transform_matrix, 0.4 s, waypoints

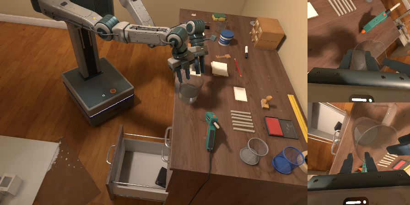R 833 96 894, 29 13 -95, 22 95 20, 30. L 842 199 893, 61 -22 -76, 5 -95 32, 33. Camera 1277 -506 1583, -46 44 -77, 62 78 7
right matrix: -0.931 0.221 0.291 0.833 0.268 0.954 0.135 0.096 -0.248 0.204 -0.947 0.894; gripper: 0.030
left matrix: 0.788 0.047 0.614 0.842 0.232 -0.946 -0.225 0.199 0.571 0.320 -0.757 0.893; gripper: 0.033

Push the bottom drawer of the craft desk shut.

right matrix: -0.938 0.204 0.279 0.833 0.265 0.943 0.202 0.090 -0.222 0.264 -0.939 0.905; gripper: 0.026
left matrix: 0.788 0.046 0.614 0.842 0.232 -0.946 -0.227 0.199 0.570 0.321 -0.756 0.900
